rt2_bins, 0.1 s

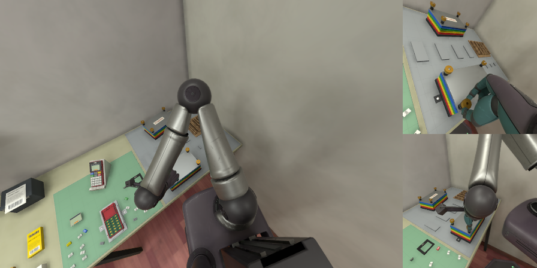R 264 225 965, 0 0 -100, 85 -53 0, 9, tips 15 30 124, 15 62 126, 6 45 63, -10 42 56, -22 42 50. Base. Camera 13 134 1640, 58 -17 -80, -28 -96 0

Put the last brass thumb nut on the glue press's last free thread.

0 128 128 126 128 128 128 255 128 128 128 128 128 128 128 128 128 128 128 128 128 128 128 128 128 128
